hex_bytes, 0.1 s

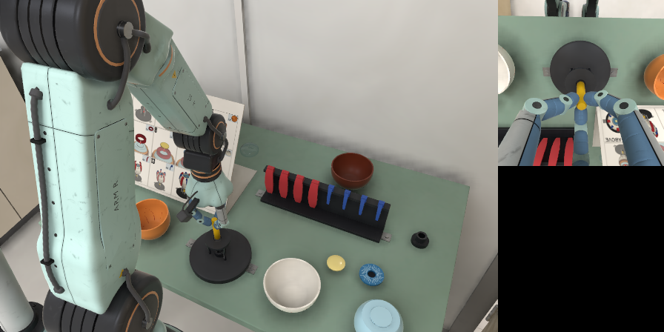R -115 708 563, -1 100 0, -55 -1 83, 9, tips 0 -11 146, 11 6 146, -11 6 146. Base. Camera 1646, -4 70 72, 100 6 0

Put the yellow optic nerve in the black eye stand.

7FF80081D800800800FFF800800800800800800800800800800800800
